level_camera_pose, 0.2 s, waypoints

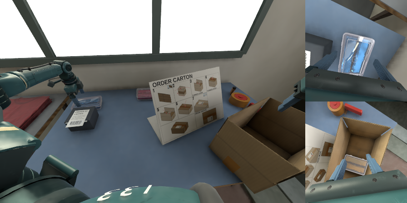R 443 234 240, 19 94 28, 82 0 -57, 60. L -449 412 546, -4 99 12, -25 -13 96, 110. Base. Head 23 39. Camera 492, 0 63 78, 100 0 0
R611559310519594528582500443060 L388603387496599512475487596110 B500500500 E500500

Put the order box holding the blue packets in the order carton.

L388608387496599514476485596110 E499500
